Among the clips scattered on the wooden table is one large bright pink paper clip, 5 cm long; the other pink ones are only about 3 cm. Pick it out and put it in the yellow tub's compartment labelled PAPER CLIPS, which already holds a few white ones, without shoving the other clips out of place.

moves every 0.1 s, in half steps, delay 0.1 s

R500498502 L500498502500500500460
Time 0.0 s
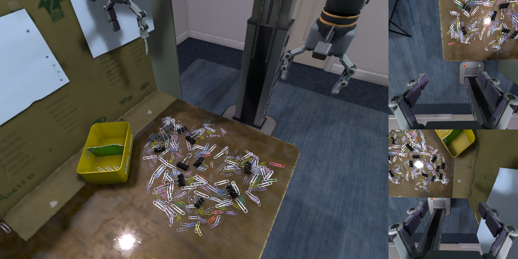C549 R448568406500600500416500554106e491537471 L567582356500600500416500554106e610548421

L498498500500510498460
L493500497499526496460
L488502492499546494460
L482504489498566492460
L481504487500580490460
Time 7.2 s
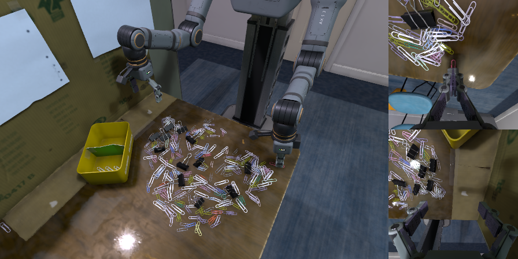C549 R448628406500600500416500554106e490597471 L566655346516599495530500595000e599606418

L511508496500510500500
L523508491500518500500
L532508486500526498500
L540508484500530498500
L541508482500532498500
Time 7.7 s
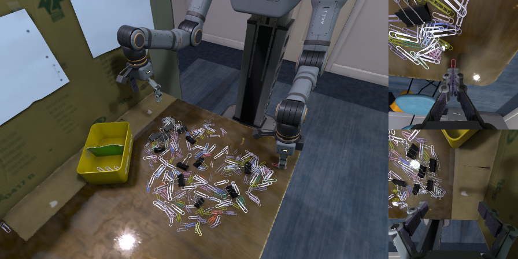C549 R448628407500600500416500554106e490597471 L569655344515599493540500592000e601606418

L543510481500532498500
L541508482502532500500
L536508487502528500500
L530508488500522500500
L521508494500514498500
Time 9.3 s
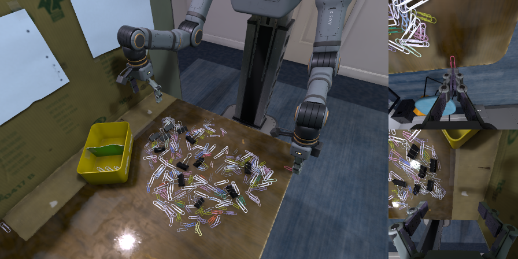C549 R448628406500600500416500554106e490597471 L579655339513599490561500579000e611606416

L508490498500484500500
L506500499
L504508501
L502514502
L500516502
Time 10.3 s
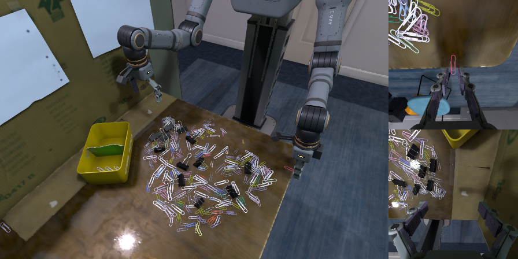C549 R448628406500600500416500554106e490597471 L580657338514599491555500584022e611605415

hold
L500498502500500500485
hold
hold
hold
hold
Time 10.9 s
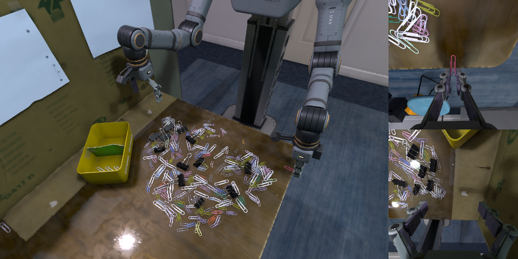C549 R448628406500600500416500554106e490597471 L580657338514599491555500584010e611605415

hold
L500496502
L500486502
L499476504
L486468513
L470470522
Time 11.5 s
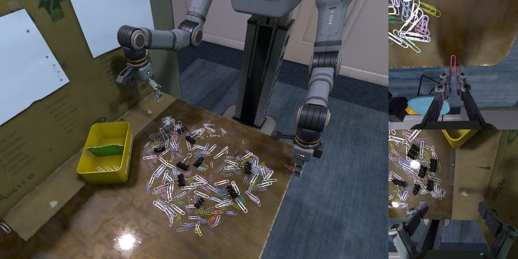C549 R448628406500600500416500554106e490597471 L580655339514599491555500584009e611605415

L451472532
L446476537
L457482529
hold
hold
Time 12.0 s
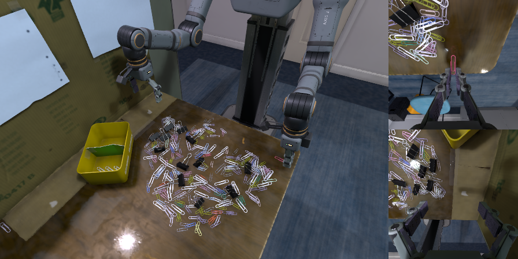C549 R448628406500600500416500554106e490597471 L571650344514599491555500584009e605607418

hold
hold
hold
R513500491497486496460 L495474505507500513500
R526502478495470495460 L484448509516498529500
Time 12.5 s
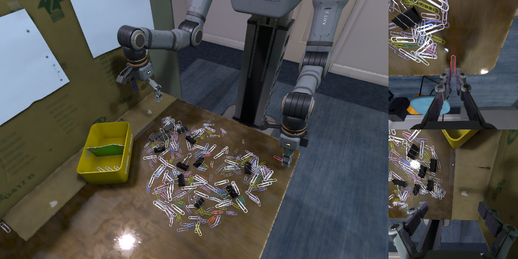C549 R448628406500600500416500554106e490597471 L570650345514599491555500584009e604607418

R544508463492450491460 L456412517526498548500
R556514452488436490500 L428392527534498559500
R561518445486426489460 L395392537537498562500
R561516445484422489460 L372408546536498560500
R557504446480422490460 L355438551533498555500
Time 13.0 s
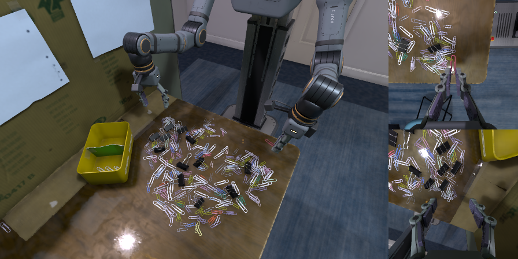C549 R458631397508600495402508517066e494596467 L557633349480597510553502585009e609603410

R555490450478422490467 L346468555530498549500
R553472451476424491500 L342496556527500542500
R554458453476424493500 L340518556522500537500
R552446455474424493500 L342534556518500531500
R549444460473424495500 L344542555516498527500
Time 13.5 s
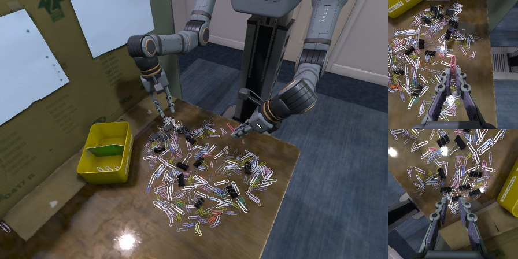C549 R469627386519597487409513460026e497593462 L526630359452583528552501585009e596601411

R548454462469424496500 L346542555513498522500
R544472467469426498500 L350536554510498518500
R538496474473438499500 L369522548505498513500
R529516480477452498500 L398508539
R524532485485470499500 L438500525
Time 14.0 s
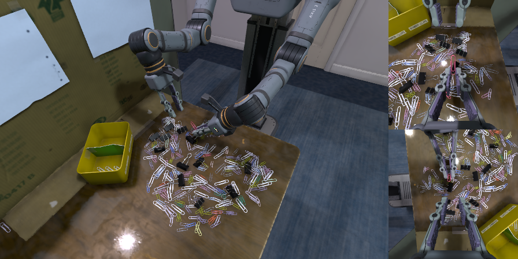C549 R478621379529594481441502419026e499590458 L496638369441573535551501586009e579598416

R520542490 L470496512
R519540492 L491498506500500502500
R515534495 L498498502500500502500
R510522498
hold
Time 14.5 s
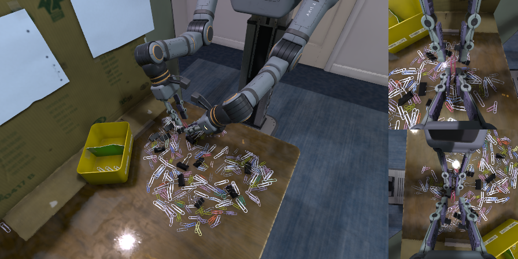C549 R482629376532593480450498414026e501592459 L490638371440572534551502586009e574596417

hold
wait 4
R502496502
R502494502
hold
hold
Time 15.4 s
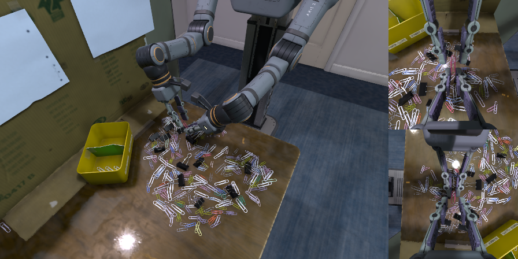C549 R482630376532593479449498414026e502592459 L490638371440572534551502586009e574596417

hold
R500498502500500500482
hold
hold
hold
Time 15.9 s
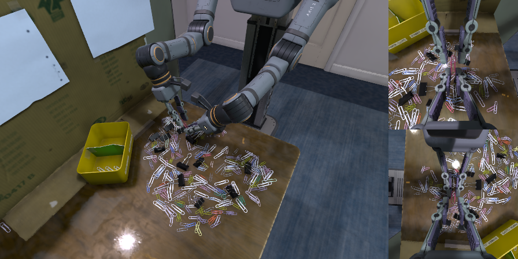C549 R482629376532593479449498414015e502592459 L490638371440572534551502586009e574596417

hold
hold
R503498504500500500497
hold
hold
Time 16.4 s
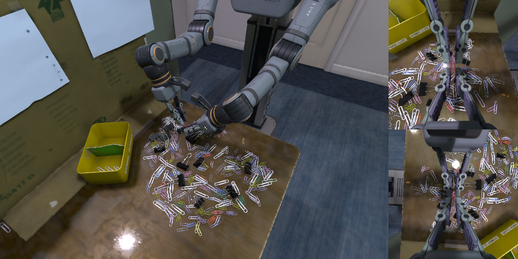C549 R482629376532593479449498414009e502592459 L490638372440572534551502586009e574596417

hold
hold
L500498502500500500512
hold
hold
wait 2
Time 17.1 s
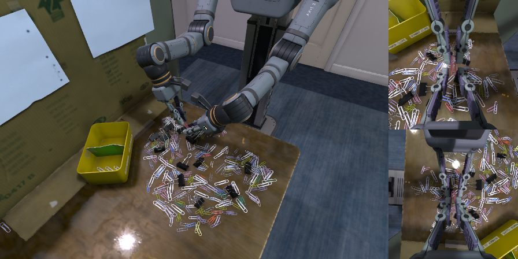C549 R482629376532593479449498414009e502592459 L490638371440572534551502586021e574596417

hold
R498496502 L506494499
R496492503 L513488495
R493486505 L526480489
R486474511 L539474482
R482468510502508500500 L548454476
R476464503504524499500 L548426474
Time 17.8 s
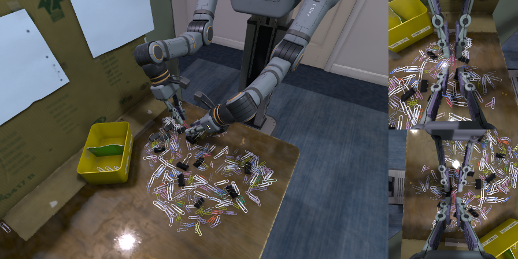C549 R481628377532593480449498414009e501592459 L493635370440572534551502586021e576597416

R472462493510544498500 L548402474
R465454487513564495500 L546390477
R458450484515578493500 L535390479496500503500
R456446482513586493500 L514398487494502509500
R458448482511588492500 L492392491487504519500
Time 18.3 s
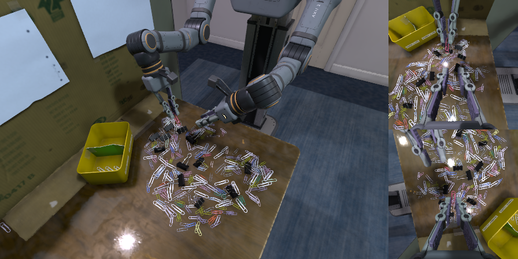C549 R475620376528593477429504430009e497589458 L502620365440572534551502586021e581596411

R460450483510588490500 L479374498481506528500
R460452485508588488500 L476368503478506531500
R462454485507588486500 L481382506479506529500
R464454485504588487500 L487414509486504521500
R464454485503588485500 L495452505
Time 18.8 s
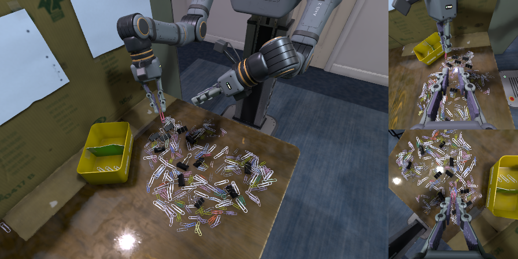C549 R466609372516594470401515493009e494585455 L500593363429565527551522583021e580594409

R465456487501588485500
R467458486499588484500
R467460486497588482500
R467458486494588481500
R467458488492588479500
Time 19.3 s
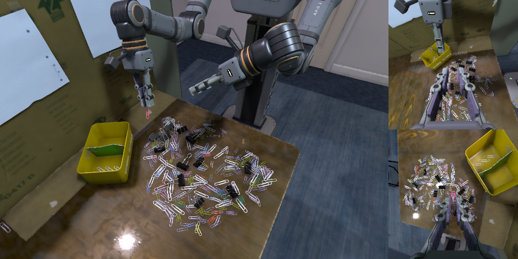C549 R458601368505593464419525552009e492581454 L499587363426562525551527582021e580593408

R469460488491586477500
R469460488489586478500
R469460486487586476500
R469460488485586474500
R467458486483584475500
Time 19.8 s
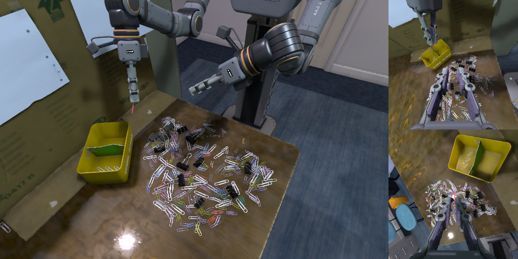C549 R451593365495590458469539587009e491578452 L499587363426562525551527582021e580593408

R467458488480582473500
R467458486478582472500
R467456486478582472500
R467454486476582470500
R465454487473580469500
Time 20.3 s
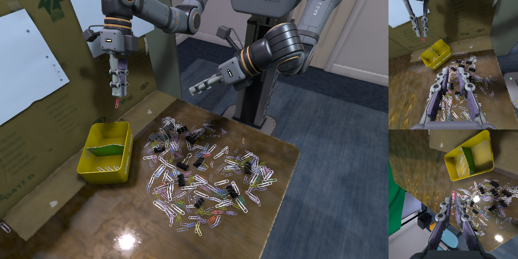C549 R444584362485586452531551581009e489575451 L499587363426562525551527582021e580593408

R462452485471580469500
R460452485471578467500
R460448483469578465500
R458446484467576466500
R458442482464574464500
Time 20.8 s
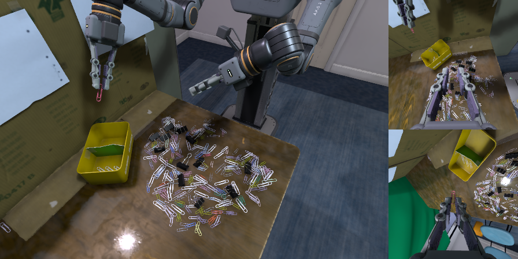C549 R436575358476581447579549538009e486569449 L499587363426562525551527582021e580593408

R460448483467568468500
R467454486470556473500
R476466493478538482500
R487480496488520490500
hold
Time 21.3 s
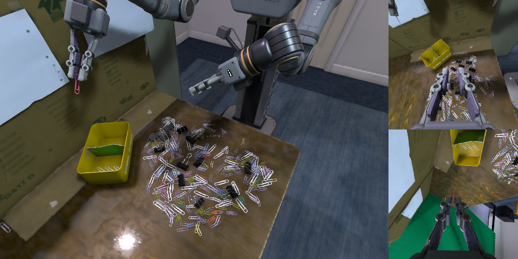C549 R428565354467575443594532489009e483562448 L499587363426562525551527582021e580593408

hold
hold
hold
R503504504e500502498 L500502502e498504498
R503514504e500512498 L500514502e498514498
R503528504e500526498 L500528502e498528498
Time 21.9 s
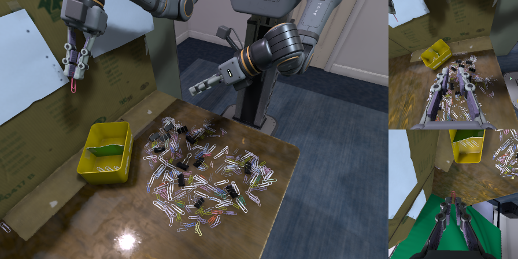C549 R427565354467575442594530485009e483562448 L499588363426562525551527582021e580593408

R502540502e500538498 L500542502e500540498
R502554502e500548500 L502554502e500550500
R502562502e500556500 L502562502e502554502
R500560502e500554500 L502558502e500554500
R501558504e500554500 L500558502e500554500
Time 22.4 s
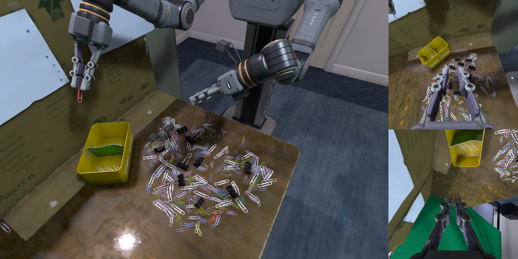C549 R427574354467575442594530485009e483571448 L499597363426562525551527582021e580602408

R501550504e498550498 L500550502e498552498
R503554504e500552498 L501554504e500554498
R502550502e500548498 L502550502e500554498
R502552502e500550498 L502552502e500554498
R502552502e500550498 L502552502e500554498
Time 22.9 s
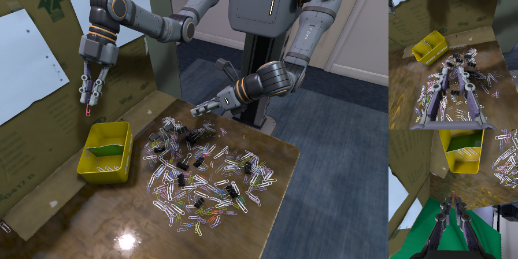C549 R427586354467575442594530485009e483583448 L499609364426562525551527582021e580614409

R500554502e500552498 L500554502e500554498
R501556504e500554500 L500556502e500556500
R501554504e500552500 L500556502e500554498
R503552504e500550498 L500552502e500552498
R502550502e500548498 L502550502e500552498
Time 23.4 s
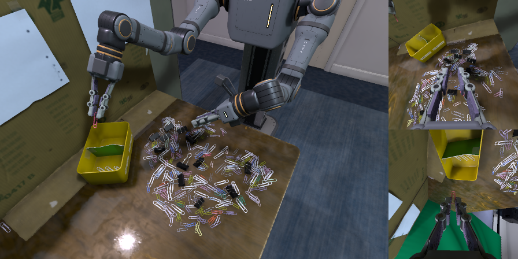C549 R427598354467575442594530485009e483594448 L499621364426562525551527582021e580625409

R502552502e500550498 L502552502e500552498
R500552502e500550498 L502552502e500554498
R500550502e498550498 L500552502e498554498
R500544502e497546496 L500544502e497552495
R502532502e497534496 L500532502e497540495
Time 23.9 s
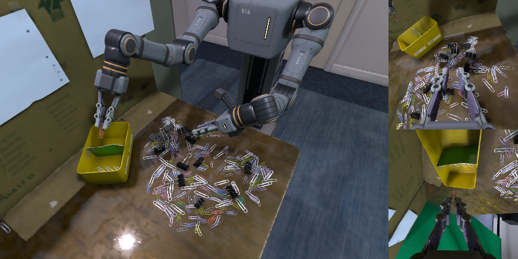C549 R427609354467575442594530485009e483606448 L499632364426562525551527582021e580637408

R503518504
L502506502
L502500502498500500500
hold
L500500502
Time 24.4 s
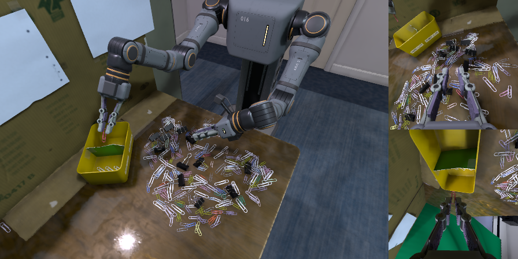C549 R427613354467575442594530485009e483611448 L499636364426562525551527582021e580642408

hold
hold
R495518495498500498500
R489540488
R482562481495498497500
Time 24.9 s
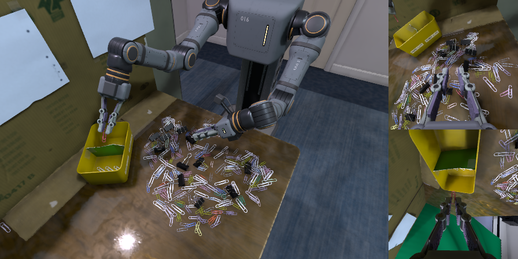C549 R427614354467575442594530485009e483611448 L499636364426562525550528582021e580642408

R482574479496496499500
R481578477496496499500
R485578476
R487578476
R487576476
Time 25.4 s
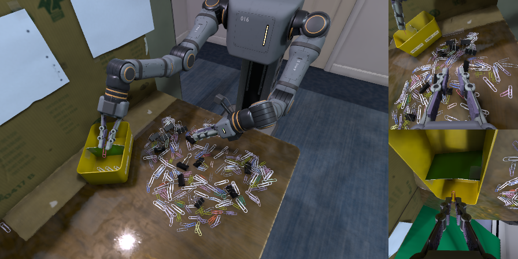C549 R423627350469574440595528486009e482612449 L499636364426562525550528582021e580642408

R490562480
R493546487
R497522495
R502510500
R502500502
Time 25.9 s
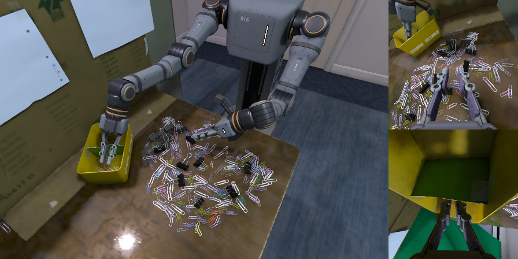C549 R421642345469574440595528486009e481608448 L499636364426562525550528582021e580642408

hold
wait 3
R503496505
hold
R503498505
R503498505
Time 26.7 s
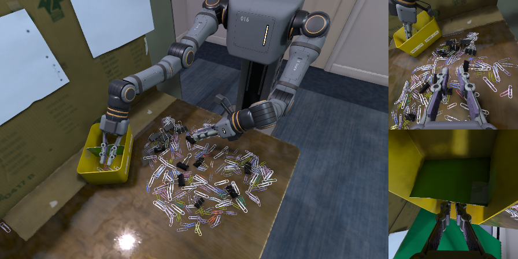C549 R421642345469574440595528486009e481608448 L499636364426562525551528582021e580642408

hold
hold
hold
R503498504500500500512
hold
hold
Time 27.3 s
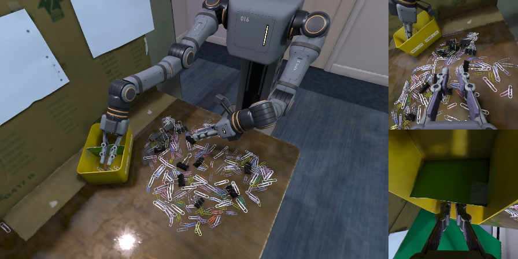C549 R421642345469574440595528486009e481609448 L499636364426562525550528582021e580642408

hold
hold
hold
R503494504
R506480509
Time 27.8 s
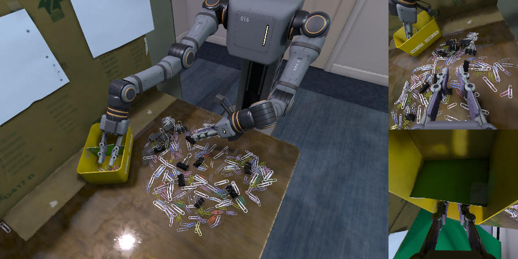C549 R421642345469574440595528486021e481609448 L499636364426562525550528582021e580642408

R509458516
R513434526
R516414531
R520402537
R520398537
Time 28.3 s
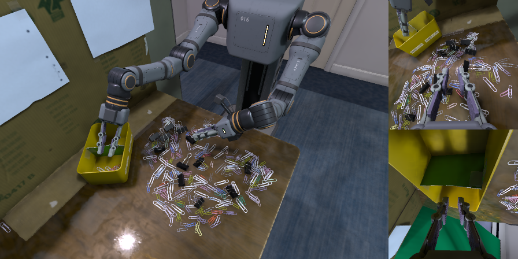C549 R423631348469573439595528486022e482613449 L499636364426562525551528582021e580642408

R520396537
R518400537
R514412532
R511430526
R507456517
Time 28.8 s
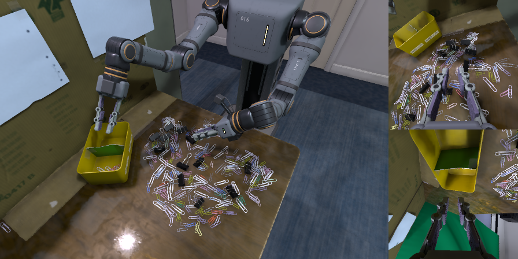C549 R426613355469573439595529486022e481612449 L499636364426562525551528582021e580642408

hold
hold
hold
R502496502
hold
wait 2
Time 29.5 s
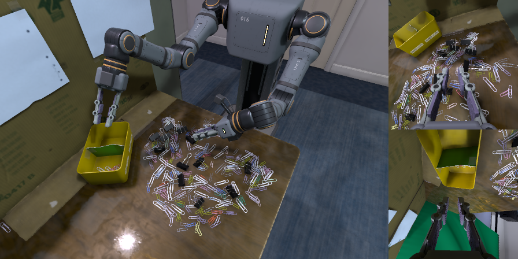C549 R427608357469574440595528486022e481610449 L499636364426562525550528582021e580642408

R500498500
hold
hold
hold
hold
hold
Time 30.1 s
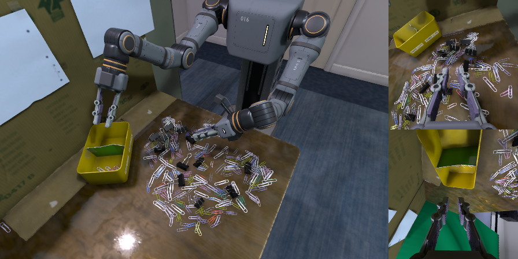C549 R427608356469574440595528486022e481610449 L499636364426562525550528582021e580642408

hold
hold
hold
hold
hold
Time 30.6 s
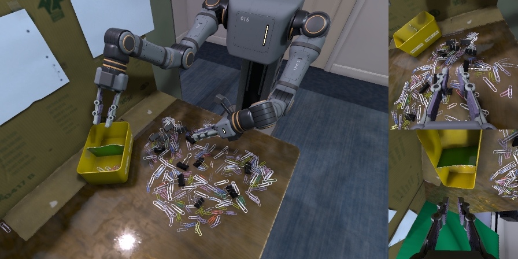C549 R427608356469574440595528486022e481610449 L499636364426562525551528582021e580642408

hold
hold
hold
R502496502
done
